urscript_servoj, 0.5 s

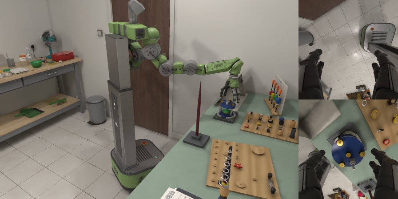R joints 41 41 42 21 48 -136 104, 505 -580 153, -8 1 -100, -8 -100 0, 115, tips 18 -66 147, 18 66 147, -18 66 147, -18 -66 147. L joints 99 -60 96 77 118 150 109, 37 471 124, 0 0 -100, 0 -100 0, 126, tips 18 74 147, 18 -74 147, -18 -74 147, -18 74 147. Torso joints 699. Base. Camera -688 -1599 820, 42 81 -41, 88 -48 -3
servoj([0.7128, 0.7100, 0.7268, 0.3631, 0.8380, -2.3679, 1.8141]) # right
rq_move(22) # right
set_thumb([0.018, -0.066, 0.147]) # right
set_index([0.018, 0.066, 0.147]) # right
set_middle([-0.018, 0.066, 0.147]) # right
set_ring([-0.018, -0.066, 0.147]) # right
servoj([1.7317, -1.0413, 1.6802, 1.3409, 2.0637, 2.6159, 1.9032]) # left
rq_move(0) # left
set_thumb([0.018, 0.074, 0.147]) # left
set_index([0.018, -0.074, 0.147]) # left
set_middle([-0.018, -0.074, 0.147]) # left
set_ring([-0.018, 0.074, 0.147]) # left
set_torso([0.699])
set_base([0.000, 0.000, 0.0000])

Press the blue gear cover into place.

servoj([0.7160, 0.6688, 0.6679, 0.4102, 0.7739, -2.2729, 1.7503]) # right
set_base([0.000, 0.000, 0.0002])
